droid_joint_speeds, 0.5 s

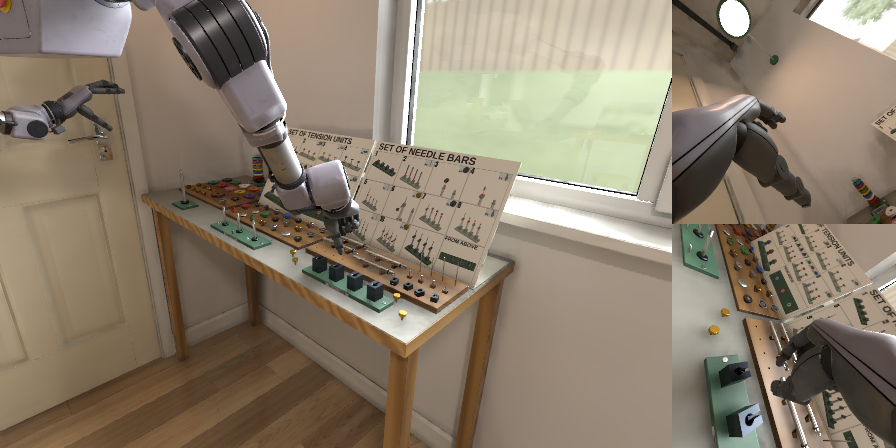R joints -53 57 98 24 3 8, 251 -518 69, 17 -12 -98, 91 41 11, 11, tips 15 28 124, 22 65 126, 5 43 75, -11 40 66, -27 37 60. L joints -58 15 135 1 28 -1, 289 257 339, 92 -15 -37, -34 20 -92, 96, tips 15 12 123, 26 -105 124, 5 -106 125, -16 -106 122, -40 -102 103. Torso joints 662. Base. Camera -499 -866 434, 84 40 -35, 44 -90 1

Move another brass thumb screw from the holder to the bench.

[0.10, 0.07, -0.84, -1.01, 0.77, 0.97, 0.90, 0.000, 0.000, 0.000, 0.000, 0.000, 0.000, 0.000, 0.000, 0.000, 0.000, 0.000, 0.000, 0.000, 0.000, 0.000, 0.00, 0.00, 0.00, 0.00, 0.00, 0.00, 0.00, 0.000, 0.000, 0.000, 0.000, 0.000, 0.000, 0.000, 0.000, 0.000, 0.000, 0.000, 0.000, 0.000, 0.000, 0.000, 0.000, 0.000, 0.000, 0.000]
